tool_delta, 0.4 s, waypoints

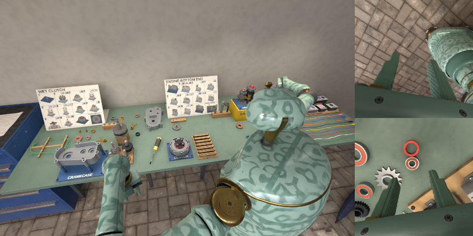R 742 785 1018, 0 100 0, 35 0 94, 46. L -194 695 291, 9 100 -5, 85 -5 53, 44. Base. Camera 865, 0 67 75, 100 1 0

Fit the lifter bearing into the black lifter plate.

R506499561499499500500 L500500500 B500500500
